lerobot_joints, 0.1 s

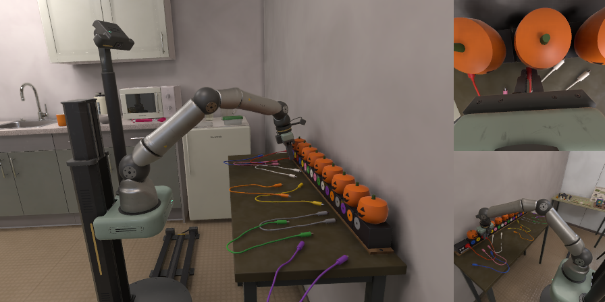R joints 2 46 37 69 -36 62 37, 694 194 50, 24 0 -97, 0 -100 0, 10. Torso joints 362. Base. Camera 402 -1018 418, 0 97 -26, 100 -1 -5
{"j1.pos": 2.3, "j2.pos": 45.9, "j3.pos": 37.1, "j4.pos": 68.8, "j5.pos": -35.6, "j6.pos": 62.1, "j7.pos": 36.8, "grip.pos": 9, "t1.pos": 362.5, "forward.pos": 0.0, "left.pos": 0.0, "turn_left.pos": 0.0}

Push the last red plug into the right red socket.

{"j1.pos": 2.0, "j2.pos": 46.5, "j3.pos": 37.0, "j4.pos": 67.7, "j5.pos": -35.6, "j6.pos": 62.6, "j7.pos": 36.5, "grip.pos": 0, "t1.pos": 362.5, "forward.pos": 0.0, "left.pos": 0.1, "turn_left.pos": 0.0}
